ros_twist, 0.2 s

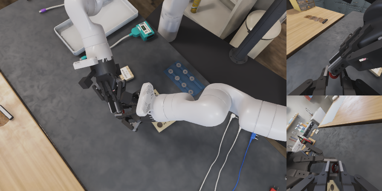R 538 -233 125, 45 72 -54, 33 -69 -64, 20. L 536 -202 115, 30 -64 -71, -91 -42 0, 25. Camera 695 -47 819, -32 -18 -93, -61 79 6

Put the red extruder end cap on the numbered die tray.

right_twist: {linear: {x: 0.010, y: -0.016, z: -0.022}, angular: {x: 0.00, y: 0.00, z: 0.00}}
right_gripper: {position: 0.020}
left_twist: {linear: {x: 0.000, y: 0.000, z: 0.000}, angular: {x: 0.00, y: 0.00, z: 0.00}}
left_gripper: {position: 0.016}
